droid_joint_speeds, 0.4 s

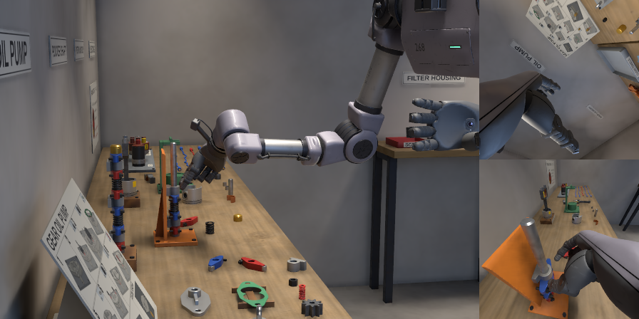R joints 3 19 92 -24 -78 125, 486 -514 151, 58 -11 -81, -31 -95 -9, 24, tips 15 20 124, 23 73 126, 5 44 74, -11 40 66, -27 38 59. L joints -50 15 138 -90 -35 3, 294 366 373, 49 86 12, -87 49 6, 96, tips 15 12 123, 26 -105 124, 5 -106 125, -16 -106 122, -40 -102 103. Torso joints 589. Base. Camera 912 1210 504, -31 -94 -16, -95 32 0

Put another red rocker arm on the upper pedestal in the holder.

[-0.09, 0.19, -0.31, 0.06, -0.09, 0.45, 0.62, 0.001, -0.024, 0.000, 0.002, 0.024, 0.000, 0.000, 0.000, 0.000, 0.000, 0.000, 0.000, 0.000, 0.000, 0.000, 0.00, 0.00, 0.00, 0.00, 0.00, 0.00, 0.00, 0.000, 0.000, 0.000, 0.000, 0.000, 0.000, 0.000, 0.000, 0.000, 0.000, 0.000, 0.000, 0.000, 0.000, 0.000, 0.000, 0.000, 0.000, 0.000]
